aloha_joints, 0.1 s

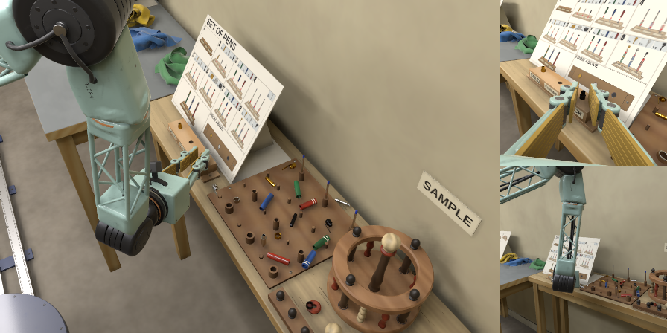R joints 32 61 128 110 78 -11, 750 -88 53, 74 62 -27, 64 -77 2, 21. Torso joints 144. Camera 453 -895 869, 35 61 -71, 87 -49 0
[0.562, 1.073, 2.242, 1.927, 1.357, -0.187, 0.12, 0.144]

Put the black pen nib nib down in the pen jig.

[0.562, 1.073, 2.243, 1.927, 1.358, -0.188, 0.15, 0.144]
